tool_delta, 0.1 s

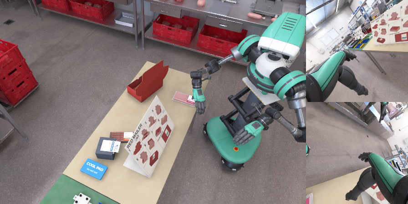R 318 1164 949, -13 99 -5, 36 1 -93, 96, tips 15 -22 118, 21 115 119, 4 116 120, -13 116 116, -28 113 96. L 512 1087 647, -35 92 -20, 78 40 49, 96, tips 15 16 121, 21 -108 123, 4 -110 124, -12 -111 119, -28 -108 100. Base. Camera 2119, 1 77 64, 100 -1 0

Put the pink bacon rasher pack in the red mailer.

R500498500500500500500t501500500i500501500m500500499r500500500l500500500 L502500499500500500500t500500500i500498499m500500500l500500500 B535539435
